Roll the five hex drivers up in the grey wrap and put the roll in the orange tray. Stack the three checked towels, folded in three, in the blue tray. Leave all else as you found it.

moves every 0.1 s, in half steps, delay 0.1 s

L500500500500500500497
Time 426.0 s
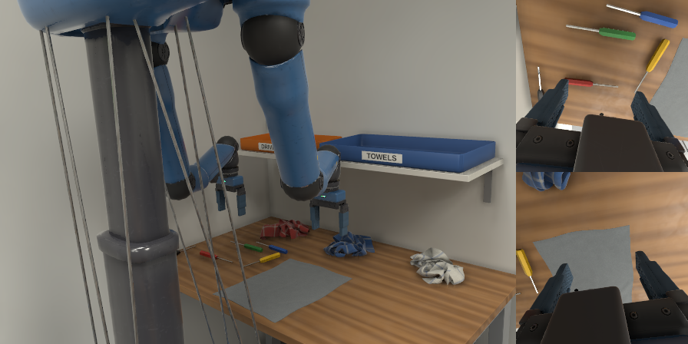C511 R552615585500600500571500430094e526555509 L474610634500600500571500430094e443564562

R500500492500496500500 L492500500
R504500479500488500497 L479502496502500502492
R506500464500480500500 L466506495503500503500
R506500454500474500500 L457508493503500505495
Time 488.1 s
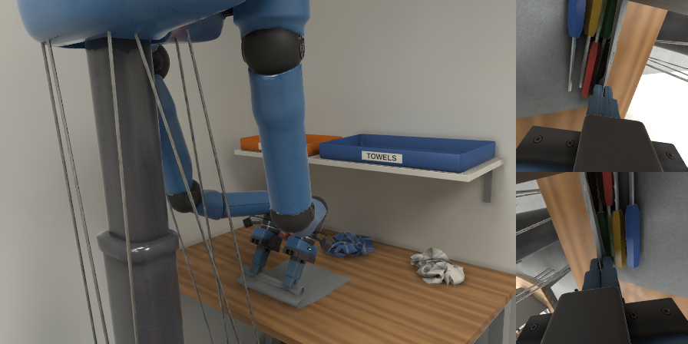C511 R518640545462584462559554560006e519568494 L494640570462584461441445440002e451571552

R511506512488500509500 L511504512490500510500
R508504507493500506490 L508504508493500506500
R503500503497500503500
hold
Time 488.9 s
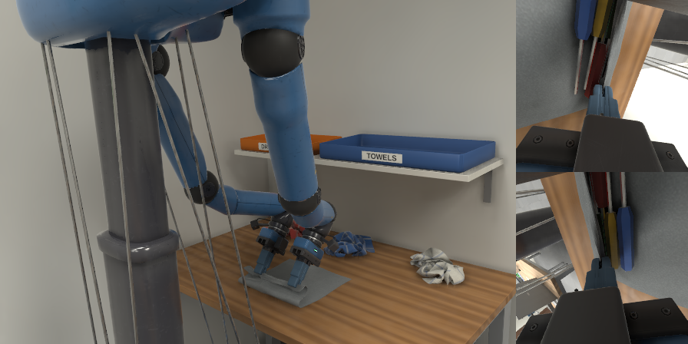C511 R520641548455577454554564554002e524563506 L496641573455577454446436445002e460567559

hold
hold
R502500502 L500498502
R505500503 L503498505
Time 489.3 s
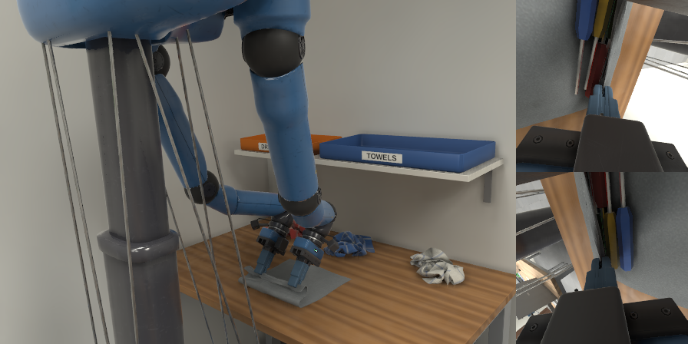C511 R520641548455577454554564554002e524563506 L496641573455577454446436445002e460567559

R508500507 L508500508
R508500508 L508500508
R508498507 L506500507
R505498505 L505500505
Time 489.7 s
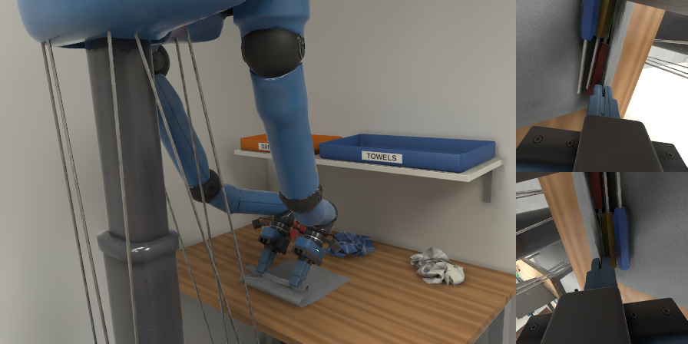C511 R522641549455576454554564554002e525562508 L498641574455577454446436445002e462566560

R502500502
hold
hold
hold
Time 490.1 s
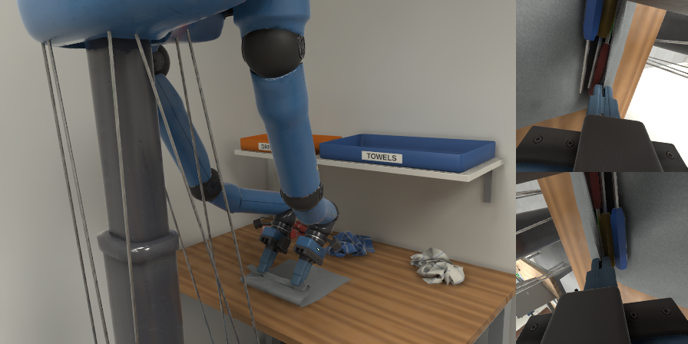C511 R523641550455577454554564554002e526561509 L498641575455577454446436445002e463566561

hold
R500500500500500500516 L500498502500500502516
hold
L500500500
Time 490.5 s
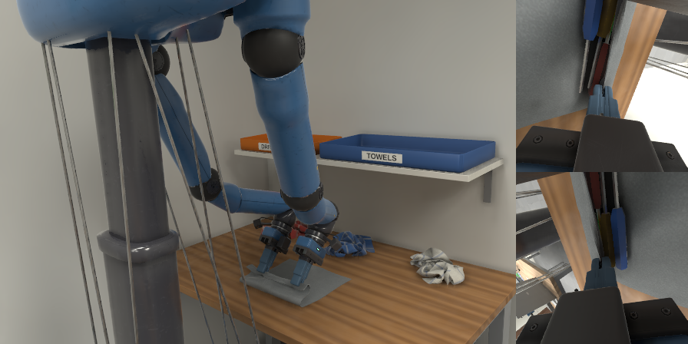C511 R523641550455577454554564554002e526561509 L499641575455577454446436445002e463566561

hold
hold
hold
hold
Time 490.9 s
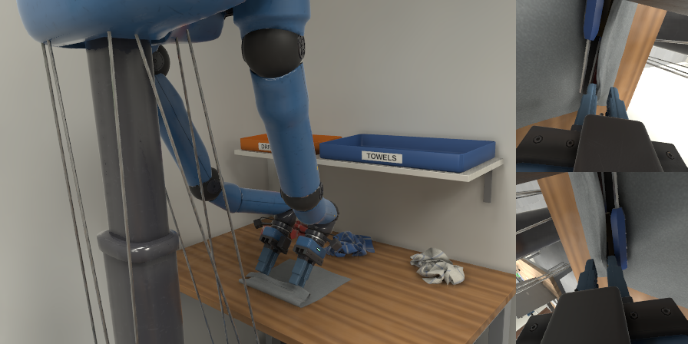C511 R523641550455577454554564554018e526561509 L499641575455577454447436445018e463566561

R500498500 L500498500
R502496502 L500496502
R505496503502500500500 L503498503500500498500
R508498507503500497500 L508498507502500498500
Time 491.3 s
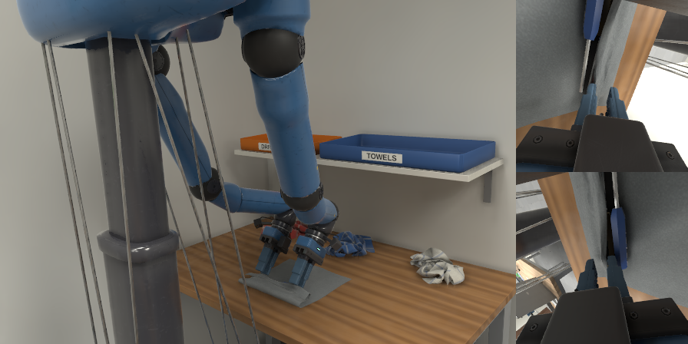C511 R523641550455577454554564554018e526561509 L499641575455577454447436445018e463566561

R508498510505500495500 L510496510505500495500
R511494512507500494500 L513494512507500494500
R513492513508500492500 L511494514508500492500
R514492515508500492500 L514490515510500490500
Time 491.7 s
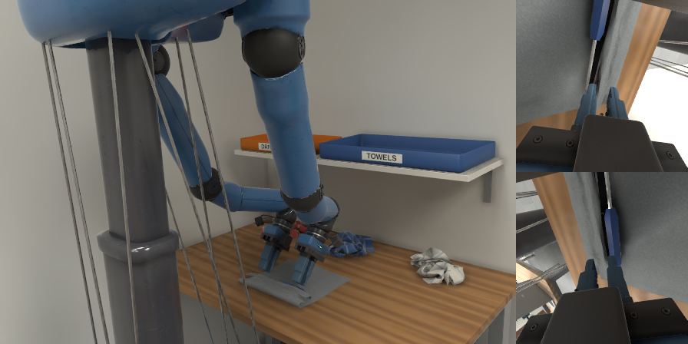C511 R525640552457580457556560557018e526561508 L501640577457579457445439443018e463566561

R514488515510498490500 L513488513510500490500
R513486513512500487506 L513486513512500489506
R508484510515500486500 L510484510515500486500
R505484505515500486500 L505484505515500486500
